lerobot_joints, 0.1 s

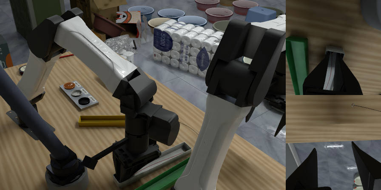R joints 0 25 74 81 89 1, 398 -294 121, 0 1 -100, 2 100 1, 75. L joints 78 35 84 62 87 64, 92 -93 14, -5 1 -100, 24 97 -1, 15. Camera -242 -489 609, 60 57 -55, 69 -72 0
{"right_j1.pos": 0.4, "right_j2.pos": 24.7, "right_j3.pos": 74.4, "right_j4.pos": 80.9, "right_j5.pos": 89.2, "right_j6.pos": 1.4, "right_grip.pos": 100, "left_j1.pos": 78.4, "left_j2.pos": 34.9, "left_j3.pos": 84.1, "left_j4.pos": 61.9, "left_j5.pos": 87.4, "left_j6.pos": 64.5, "left_grip.pos": 20}

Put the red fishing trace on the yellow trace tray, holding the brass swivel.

{"right_j1.pos": 0.4, "right_j2.pos": 24.7, "right_j3.pos": 74.4, "right_j4.pos": 80.9, "right_j5.pos": 89.2, "right_j6.pos": 1.4, "right_grip.pos": 100, "left_j1.pos": 78.4, "left_j2.pos": 34.8, "left_j3.pos": 84.1, "left_j4.pos": 61.9, "left_j5.pos": 87.3, "left_j6.pos": 64.5, "left_grip.pos": 8}
